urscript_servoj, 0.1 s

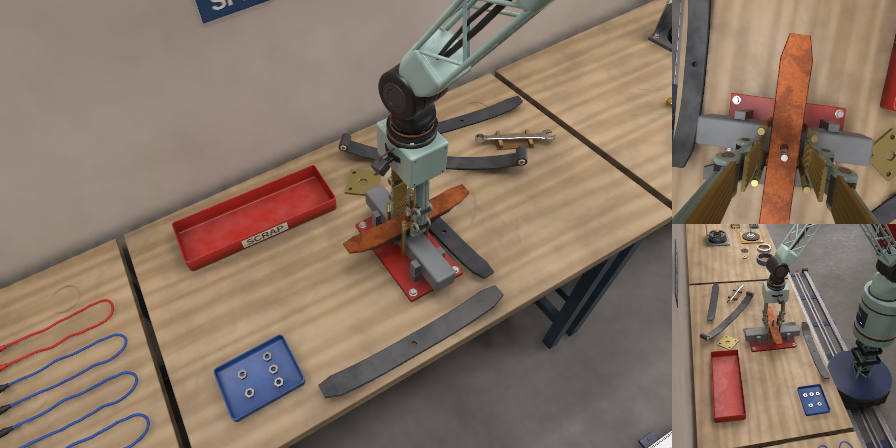R joints -12 37 107 0 36 -77, 751 154 133, 0 0 -100, 100 -1 0, 60. Torso joints 158. Base. Camera 224 539 960, 57 -23 -79, -48 -87 -9
servoj([-0.2115, 0.6480, 1.8697, -0.0043, 0.6297, -1.3431])
rq_move(169)
set_torso([0.158])
set_base([0.000, 0.000, 0.0000])

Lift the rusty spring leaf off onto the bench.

servoj([-0.2103, 0.6495, 1.8686, -0.0014, 0.6306, -1.3466])
rq_move(227)
set_base([0.000, 0.000, 0.0001])
